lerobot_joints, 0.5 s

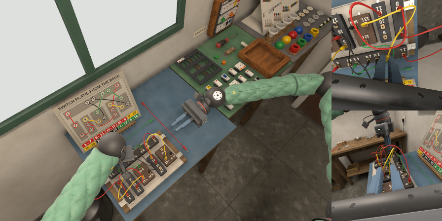R joints 80 60 -86 120 -30 27 -71, 679 -79 190, 9 97 -21, 100 -9 0, 17. L joints 108 46 -108 113 -82 79 -141, 715 177 133, 3 -1 -100, 43 90 0, 8. Torso joints 580. Base. Camera 394 246 1028, 38 -35 -86, -66 -75 2
{"right_j1.pos": 80.0, "right_j2.pos": 60.1, "right_j3.pos": -86.3, "right_j4.pos": 119.8, "right_j5.pos": -29.8, "right_j6.pos": 26.9, "right_j7.pos": -70.7, "right_grip.pos": 16, "left_j1.pos": 108.0, "left_j2.pos": 46.3, "left_j3.pos": -108.1, "left_j4.pos": 113.4, "left_j5.pos": -82.0, "left_j6.pos": 79.2, "left_j7.pos": -140.7, "left_grip.pos": 7, "t1.pos": 580.2, "forward.pos": 0.0, "left.pos": 0.0, "turn_left.pos": 0.0}

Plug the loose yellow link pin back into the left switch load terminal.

{"right_j1.pos": 80.0, "right_j2.pos": 60.2, "right_j3.pos": -86.3, "right_j4.pos": 119.9, "right_j5.pos": -29.8, "right_j6.pos": 26.9, "right_j7.pos": -70.6, "right_grip.pos": 16, "left_j1.pos": 107.1, "left_j2.pos": 42.6, "left_j3.pos": -110.2, "left_j4.pos": 103.7, "left_j5.pos": -62.8, "left_j6.pos": 87.9, "left_j7.pos": -119.5, "left_grip.pos": 6, "t1.pos": 580.1, "forward.pos": 0.0, "left.pos": 0.1, "turn_left.pos": 0.0}
